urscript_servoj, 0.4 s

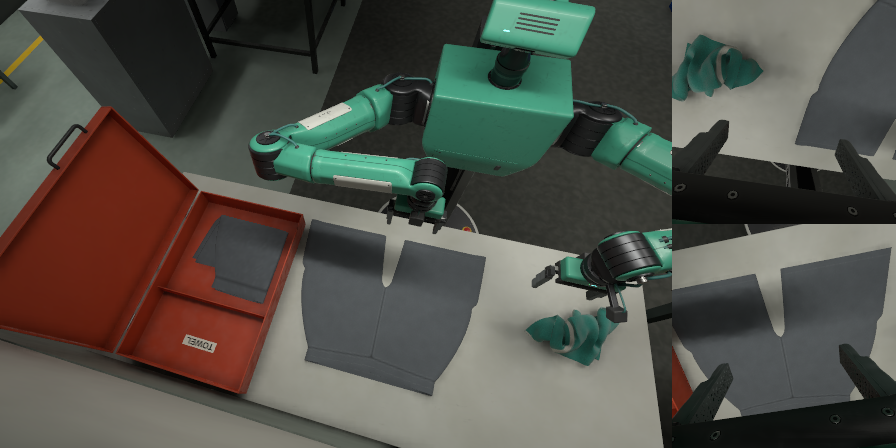R joints 99 43 -81 131 -74 97 -91, 400 -141 1128, 0 0 -100, 0 100 0, 110. L joints 106 52 -90 117 105 -96 66, 492 223 1143, 0 0 -100, 0 -100 0, 110. Torso joints 672. Base. Camera 836 -203 1944, -43 -15 -89, -25 97 -4
servoj([1.7342, 0.7471, -1.4068, 2.2800, -1.3001, 1.6991, -1.5808]) # right
rq_move(0) # right
servoj([1.8577, 0.9016, -1.5767, 2.0451, 1.8291, -1.6820, 1.1577]) # left
rq_move(0) # left
set_torso([0.672])
set_base([0.000, 0.000, 0.0000])

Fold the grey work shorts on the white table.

servoj([1.7487, 0.7441, -1.3992, 2.2729, -1.2816, 1.7061, -1.5811]) # right
servoj([1.8722, 0.8995, -1.5732, 2.0388, 1.8435, -1.6919, 1.1562]) # left
set_torso([0.644])
set_base([0.000, 0.000, -0.0001])
